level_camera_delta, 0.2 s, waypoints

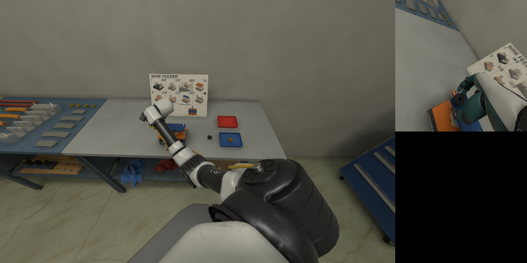R -224 558 562, 0 100 0, -59 0 81, 40, tips 14 19 125, 24 74 126, 6 74 125, -10 40 66, -21 39 60. Base. Head -43 47. Camera 675, 0 73 68, 100 0 0

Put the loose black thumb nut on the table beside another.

R500500500500500500477t501513500i500487500m500489501r500500500l501500499 B500500500
